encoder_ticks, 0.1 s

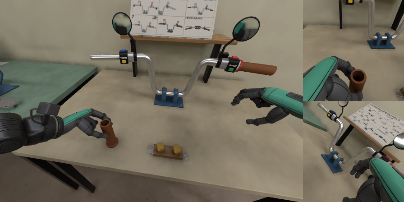R joints 94 126 -79 140 110 -23 -15, 423 -340 178, 43 17 -89, 83 32 46, 54, tips 15 12 124, 23 81 125, 6 81 125, -10 41 66, -22 40 59. L joints 54 82 -50 137 66 -37 71, 454 123 91, -3 -64 -76, -100 4 0, 32, tips 15 -22 125, 24 -69 126, 7 -70 126, -10 -40 66, -21 -39 60. Torso joints 158. Base. Head -6 26. Camera 197 -9 428, 77 -9 -64, -10 -100 2
3113,3479,1146,3644,3296,1783,1872,54,15,12,124,23,81,125,6,81,125,-10,41,66,-22,40,59,2658,2979,1479,3603,2794,1632,2854,32,15,-22,125,24,-69,126,7,-70,126,-10,-40,66,-21,-39,60,158,0,0,2048,1983,2342

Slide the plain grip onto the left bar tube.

3113,3479,1146,3644,3296,1783,1872,53,15,12,124,24,81,125,6,81,125,-10,41,66,-21,40,59,2658,2979,1479,3603,2794,1631,2854,16,16,-33,122,23,-64,124,6,-65,123,-10,-40,64,-21,-39,58,158,0,0,2048,1985,2342
